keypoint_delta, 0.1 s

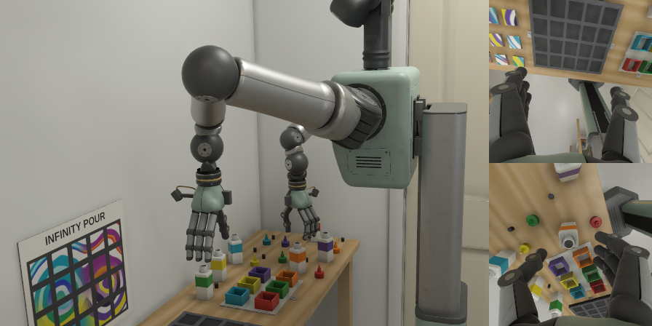R 157 607 1767, 1 100 0, 69 -1 -72, 75, tips 0 -48 145, 23 45 146, 0 45 146, -23 45 146. L -95 450 1245, 0 100 0, 37 0 93, 126, tips 0 76 145, 23 -74 147, 0 -74 147, -23 -74 147. Base. Camera 1575, -1 20 98, 100 4 0

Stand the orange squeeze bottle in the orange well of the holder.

R499505500500501499501501500t500501500i500498500m500498500r500498500 L500500500500501500500500500 B500500500
